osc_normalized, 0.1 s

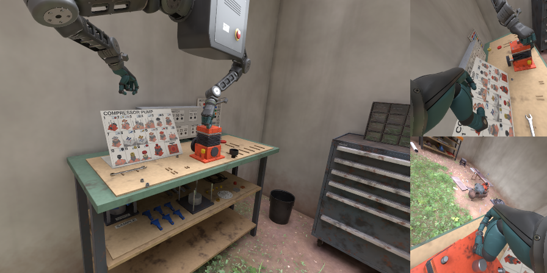R 76 -157 197, -1 1 -100, -28 96 1, 4, tips 17 34 106, 19 60 108, 7 44 63, -10 42 56. L 341 160 361, -1 0 -100, -26 97 0, 30, tips 15 -16 107, 16 -78 108, 6 -44 74, -10 -40 66. Base. Camera -484 791 425, 51 -83 -24, -84 -53 6

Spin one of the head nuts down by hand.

[0.001, -0.002, 0.000, 0.001, 0.003, -0.181, 1.00, 0.000, 0.000, 0.000, 0.000, 0.000, 0.000, 0.000, 0.000, 0.000, 0.000, 0.000, 0.000, 0.000, 0.000, 0.000, 0.000, 0.000, 0.000, 0.37, 0.000, 0.000, 0.000, 0.000, 0.000, 0.000, 0.000, 0.000, 0.000, 0.000, 0.000, 0.000, 0.000, 0.000, 0.000]
